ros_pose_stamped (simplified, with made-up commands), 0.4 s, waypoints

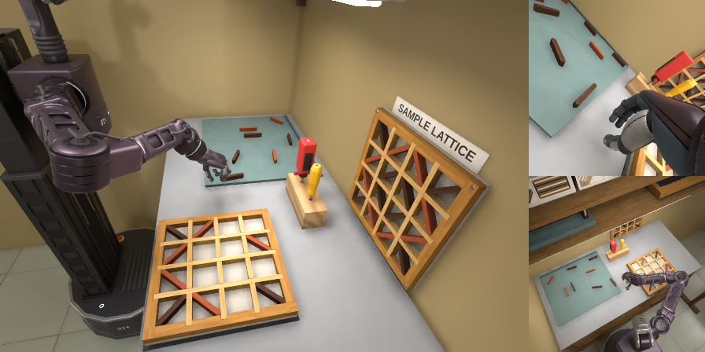R 458 -208 85, 1 -1 -100, 100 10 1, 19, tips 12 24 104, 20 55 105, 5 55 105, -8 33 56, -18 33 50. Base. Camera 440 -889 614, 19 77 -61, 98 -21 5
pose: {position: {x: 0.4576, y: -0.2081, z: 0.0845}, orientation: {x: 0.672, y: 0.740, z: -0.001, w: 0.007}}
gripper: {position: 0.0186}
thumb: {thumb_x: 0.0123, thumb_y: 0.0236, thumb_z: 0.1044}
index: {index_x: 0.0199, index_y: 0.0550, index_z: 0.1052}
middle: {middle_x: 0.0051, middle_y: 0.0547, middle_z: 0.1049}
ring: {ring_x: -0.0084, ring_y: 0.0334, ring_z: 0.0557}
little: {little_x: -0.0184, little_y: 0.0334, little_z: 0.0496}
base: {forward: 0.0000, left: 0.0000, turn_left: 0.000}

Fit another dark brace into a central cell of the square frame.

pose: {position: {x: 0.5159, y: -0.0689, z: 0.0816}, orientation: {x: 0.785, y: 0.620, z: -0.003, w: 0.000}}
gripper: {position: 0.0191}
thumb: {thumb_x: 0.0124, thumb_y: 0.0235, thumb_z: 0.1044}
ring: {ring_x: -0.0085, ring_y: 0.0341, ring_z: 0.0548}
little: {little_x: -0.0180, little_y: 0.0334, little_z: 0.0490}
